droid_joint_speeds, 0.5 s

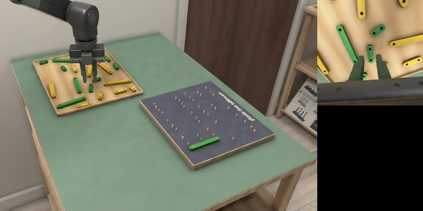R joints 6 50 73 0 57 -37, 623 -119 50, 0 0 -100, 52 -86 0, 24. Torso joints 470. Base. Camera -186 -702 654, 75 30 -59, 39 -92 3

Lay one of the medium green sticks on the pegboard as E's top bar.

[0.00, 0.05, 0.01, 0.00, -0.06, 0.05, 0.78, 0.000, 0.000, 0.000, 0.000]
